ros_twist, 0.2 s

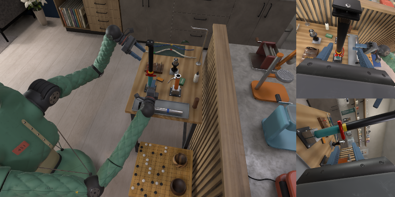R 584 624 176, -18 98 0, 0 0 100, 40. L 470 697 327, 82 8 -57, 9 -100 0, 76. Camera 855 -146 1051, -23 58 -78, 93 38 0

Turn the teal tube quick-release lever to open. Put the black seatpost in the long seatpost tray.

right_twist: {linear: {x: -0.006, y: 0.024, z: -0.004}, angular: {x: 0.00, y: 0.00, z: 0.00}}
right_gripper: {position: 0.040}
left_twist: {linear: {x: -0.002, y: -0.001, z: 0.002}, angular: {x: 0.00, y: 0.00, z: 0.00}}
left_gripper: {position: 0.076}
